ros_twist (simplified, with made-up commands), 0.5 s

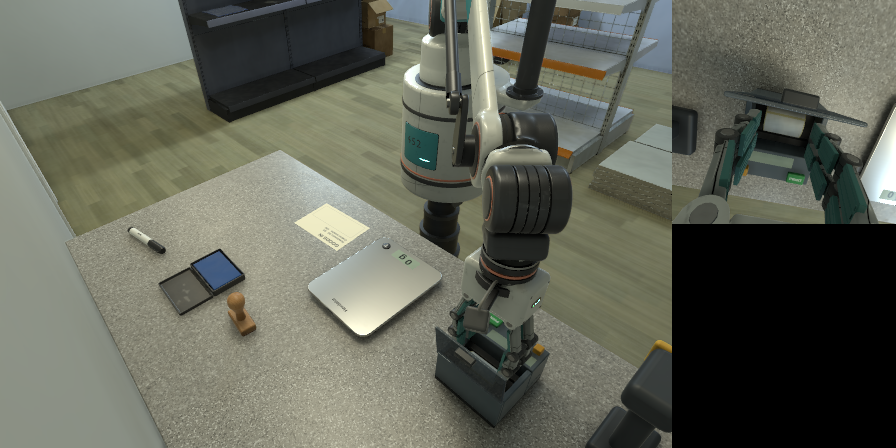R 641 571 105, 0 0 -100, 0 -100 0, 62. Camera 1007 738 625, -47 -63 -62, -77 63 -7

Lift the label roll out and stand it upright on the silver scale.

twist: {linear: {x: 0.002, y: 0.000, z: -0.029}, angular: {x: 0.00, y: 0.00, z: 0.00}}
gripper: {position: 0.062}
